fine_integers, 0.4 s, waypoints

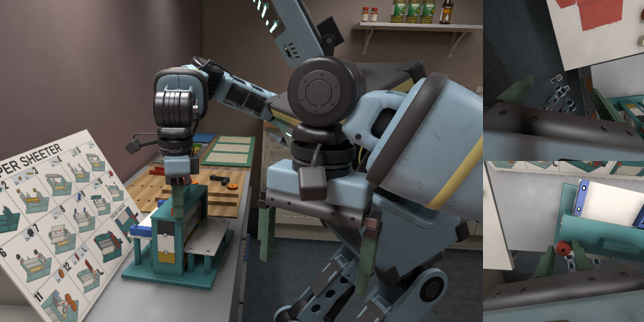R 469 78 176, -1 0 -100, 0 -100 0, 33. L 329 418 240, 0 0 -100, 70 -71 -1, 110. Base. Camera 506 747 471, -24 -93 -27, -97 24 3
46907,7810,17588,-31369,73,168,3340,32889,41797,23965,-29003,-11946,27,11000,0,0,0

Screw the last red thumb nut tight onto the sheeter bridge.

46960,7819,17586,-28501,-13172,71,3339,32888,41827,23953,-29003,-11947,28,11000,3,11,1
